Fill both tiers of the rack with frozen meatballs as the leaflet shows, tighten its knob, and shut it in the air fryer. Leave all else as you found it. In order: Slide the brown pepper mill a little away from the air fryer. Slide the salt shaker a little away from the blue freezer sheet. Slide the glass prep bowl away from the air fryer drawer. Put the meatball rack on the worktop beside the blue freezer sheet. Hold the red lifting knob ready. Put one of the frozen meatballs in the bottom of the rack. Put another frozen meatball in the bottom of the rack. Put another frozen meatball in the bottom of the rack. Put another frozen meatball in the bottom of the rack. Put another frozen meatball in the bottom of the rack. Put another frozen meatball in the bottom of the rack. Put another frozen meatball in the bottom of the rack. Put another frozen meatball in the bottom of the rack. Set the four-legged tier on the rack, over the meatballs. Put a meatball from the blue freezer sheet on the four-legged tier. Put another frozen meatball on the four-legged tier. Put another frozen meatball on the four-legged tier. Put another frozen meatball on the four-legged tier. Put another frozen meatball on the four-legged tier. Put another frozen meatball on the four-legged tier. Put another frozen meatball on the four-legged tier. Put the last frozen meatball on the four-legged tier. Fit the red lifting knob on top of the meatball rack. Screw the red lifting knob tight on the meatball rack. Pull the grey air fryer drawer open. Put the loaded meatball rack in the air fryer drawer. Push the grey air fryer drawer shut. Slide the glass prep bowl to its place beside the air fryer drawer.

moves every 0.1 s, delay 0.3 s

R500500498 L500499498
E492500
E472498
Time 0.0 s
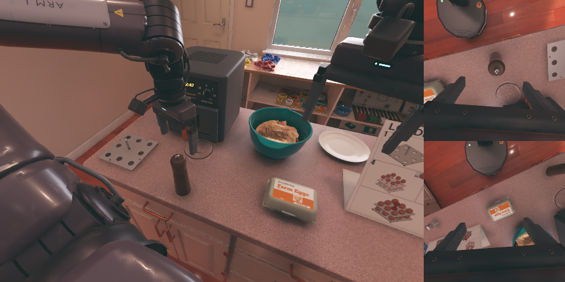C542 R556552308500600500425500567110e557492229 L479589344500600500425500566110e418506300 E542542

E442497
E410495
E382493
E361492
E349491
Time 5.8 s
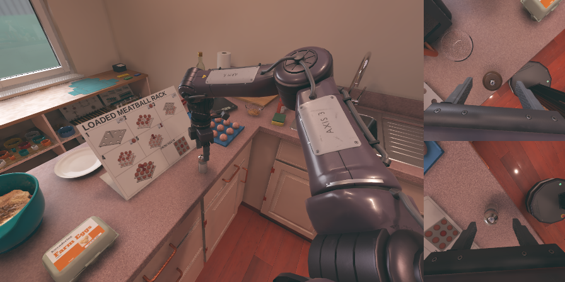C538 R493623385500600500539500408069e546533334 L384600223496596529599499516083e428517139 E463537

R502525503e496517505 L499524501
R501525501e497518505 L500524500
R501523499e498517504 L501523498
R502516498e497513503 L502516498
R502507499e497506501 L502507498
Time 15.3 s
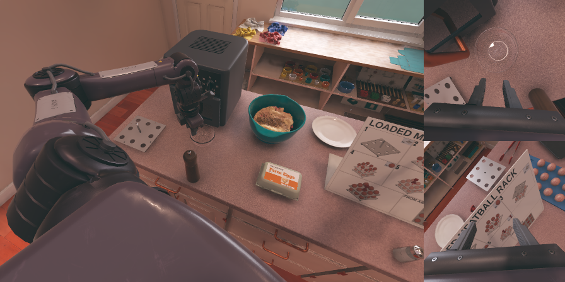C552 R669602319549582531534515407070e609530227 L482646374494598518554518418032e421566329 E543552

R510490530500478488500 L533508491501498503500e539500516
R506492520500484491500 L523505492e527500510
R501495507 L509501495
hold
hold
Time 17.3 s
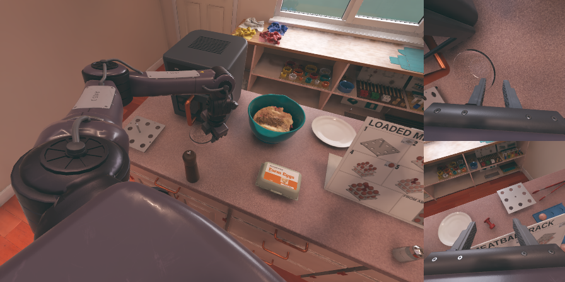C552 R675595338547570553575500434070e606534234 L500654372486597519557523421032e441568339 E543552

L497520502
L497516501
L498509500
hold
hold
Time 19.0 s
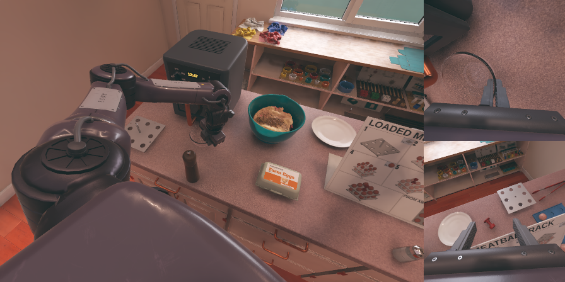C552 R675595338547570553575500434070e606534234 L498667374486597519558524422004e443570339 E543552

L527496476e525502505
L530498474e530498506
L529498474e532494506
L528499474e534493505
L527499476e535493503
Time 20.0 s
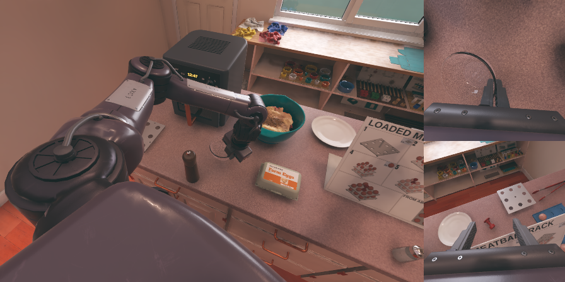C552 R675595338547570553575500433070e606534234 L522666355486597519558524422004e465567343 E543552

hold
hold
L500497498
L502485496e506490501
L502473495500499500500e505476503
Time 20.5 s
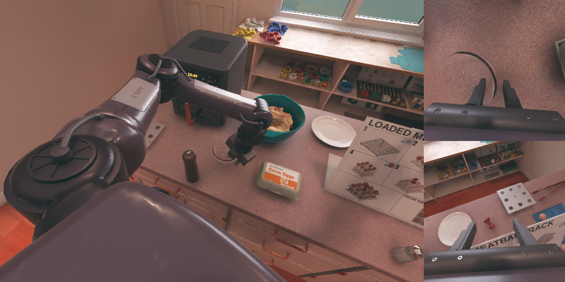C552 R675595338547570553575500433070e606534234 L524667353486597519558524422032e468566343 E543552

L490467498500495499500e497468503
L476469504500491498500e482467503
Re497504505 L463478511499487498500e467478500
L453488516498485497500e456492497
L450493518499484497500e453499494
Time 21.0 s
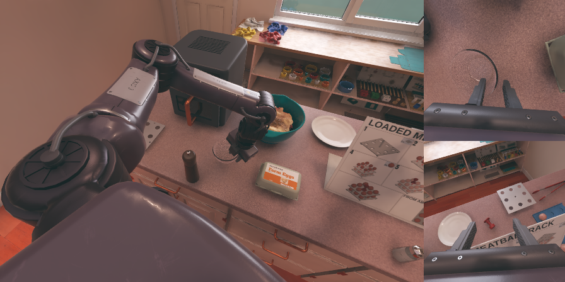C552 R675595338547570553575500434070e606534234 L523657352486597519561524424032e467556344 E543552

Re499508505 L451493518499484497500e455500489
L451494518499484497500
L451495517499483498500
L452496517499483498500
L452498518500484497503
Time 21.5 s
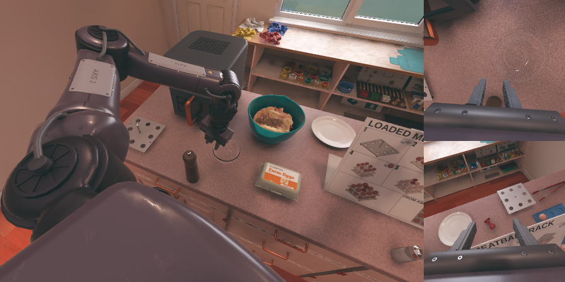C552 R675595338547570553575500434070e607535233 L500650360487598513581518444032e442551341 E543552

L451499519500484497500
L451499518499484497500
L452499517499484497500
L452499518499483498500
L452500518499483498500
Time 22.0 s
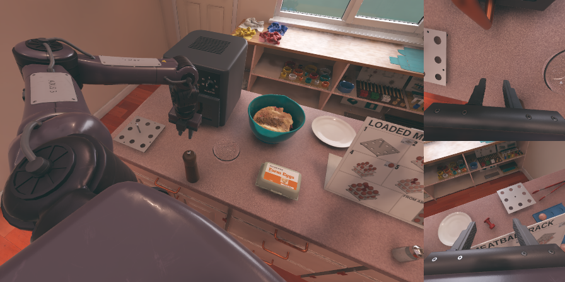C552 R675595338547570553575500433070e607535234 L472649371490599508595512472035e420553330 E543552

L452502518500484497500
L452504517500484497500
L452505517500484497500
L452505518500484497500
L454505518499484498500
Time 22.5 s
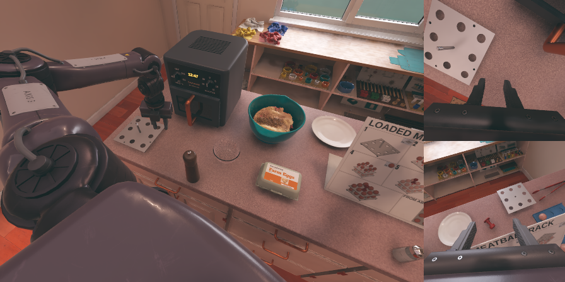C552 R675595338547570553575500433070e607536234 L446650382494600503600506503035e411554322 E543552

L461504515499486498500
L470503511500490498500
L483501505501495500500
hold
L500498498
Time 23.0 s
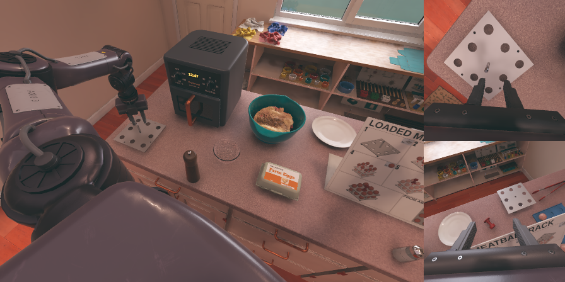C552 R675595338547570553575500433070e607536234 L421653392499600500595501532035e413555324 E543552

L500498498500500500500
hold
hold
hold
hold
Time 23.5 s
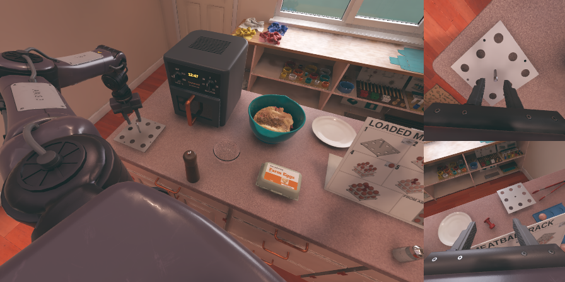C552 R675595338547570553575500433070e607536234 L416653394500600500593500536035e413555325 E543552

L501509498
L502520498500500499500
L502524499
L500522499
L500513498
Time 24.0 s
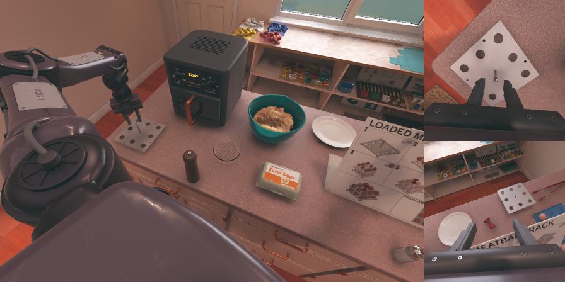C552 R675595338547570553575500433070e607536234 L416655394500600500593500536035e414555325 E543552

L500503498
hold
L500497498501500500465
L500498498
hold
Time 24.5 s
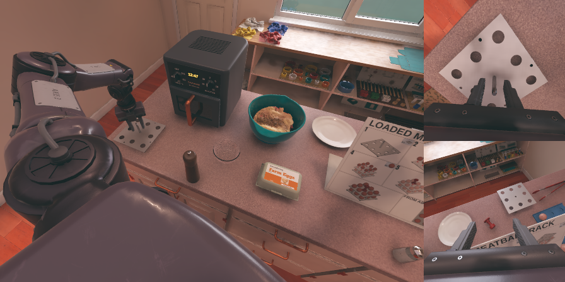C552 R675595338547570553575500434070e607535233 L417665394500600500593500536035e418557328 E543552

hold
hold
hold
hold
hold
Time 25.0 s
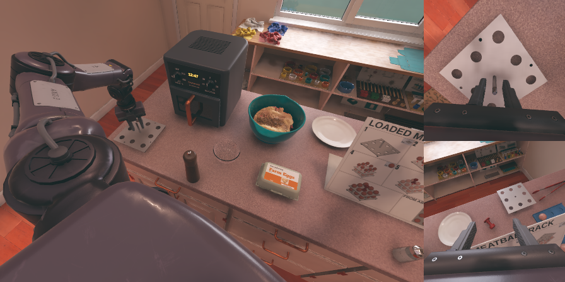C552 R675595338547570553575500433070e607536233 L417665394500600500593500536024e418557328 E543552

L500497498
L500490498
L501482498
L501478498
L500478498
L500486498
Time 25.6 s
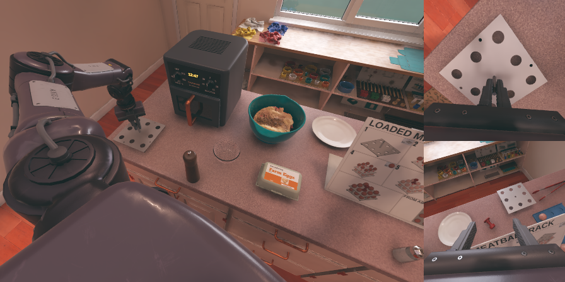C552 R675595338547570553575500433070e607535233 L416663394500600500593500536008e417557327 E543552

hold
L501498498
hold
R498499496500500500497 L501496498
R492498487498500502500 L505485496504499501500
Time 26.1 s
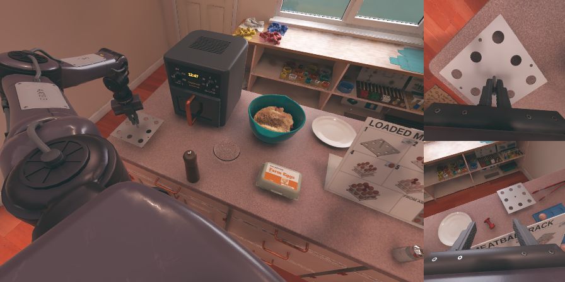C552 R675595338547570553575500433070e607536233 L417656394500600500593499536008e414555325 E543552

R484497477496500505500 L510471494508499502500
R475495467494500507500 L514459492511500502500
R471494460491501508486 L516452491513500503500
R469495459490501508500 L517449492514500503500e482504474
R468496461490500509500 L518450494513500503500e486500480
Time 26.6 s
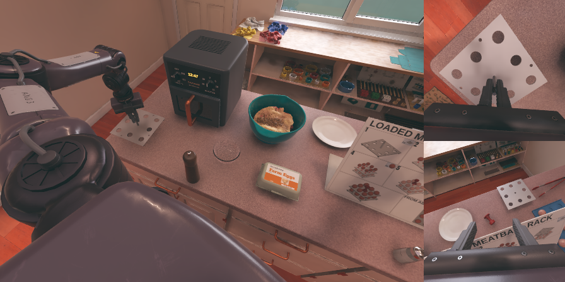C553 R672595333545573551575500434067e609532228 L419650393498600506593499537008e408554318 E543552

R468496461490500510500 L520451495513501503500e490493485
R469496461490501509500e501493493 L523453494513502504500e493487487
R469495460490501509500e498487485 L530456492513503503500e496484491
R469495460491500509500e497485484 L537462491512505501500e498483496
R474494465492500508500 L543470491511507500500e502486502
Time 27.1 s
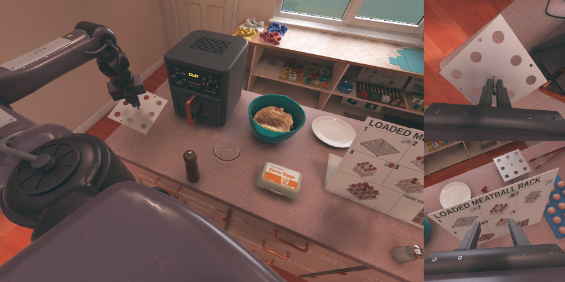C552 R655592313533587537574501433053e612522215 L428624391492595531593496536008e398554305 E543552

R480497473493501506500 L547478490510509500500e505495509
R489498485 L551482491509511500500e507502514
L551485490507512500500e509506518
L551490484505513501500
L550494479503515501500
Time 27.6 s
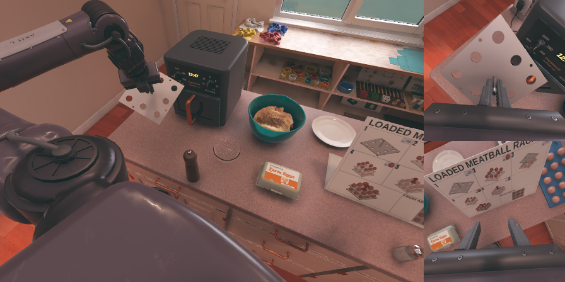C552 R640589295521595523573500432053e611517207 L449605387494585552597492524008e397546303 E543552

L549497476502516501500
L549498474501517501500
L548500473501517502500
L545500475501516502500
L531500483500511501500
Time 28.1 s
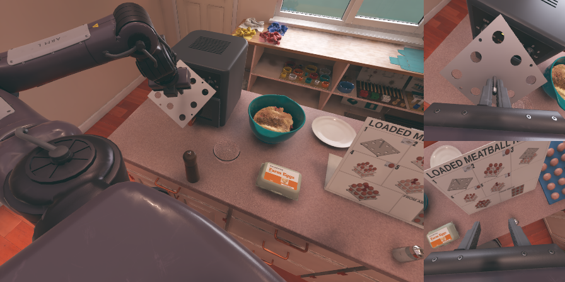C552 R639590294520596521573500432053e611516206 L477601378508580559600492497008e402549312 E543552

L514499491500505500500
L506499494500502500500
L505499493500502500500
L506499493500503500500
L507499494
